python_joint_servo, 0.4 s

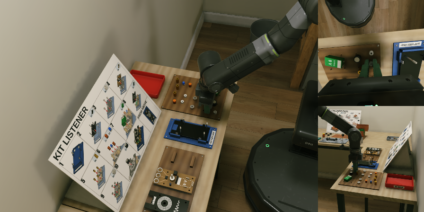R joints 61 38 89 0 53 22, 235 -454 15, 0 0 -100, 99 11 0, 11. Torso joints 369. Camera 978 -239 995, -55 -31 -78, -41 91 -8
arm.servo_j([1.070, 0.655, 1.555, 0.004, 0.931, 0.390])
arm.gripper.move(0.011)
torso.move(0.369)

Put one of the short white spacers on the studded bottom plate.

arm.servo_j([1.059, 0.600, 1.498, 0.004, 1.043, 0.401])
arm.gripper.move(0.000)
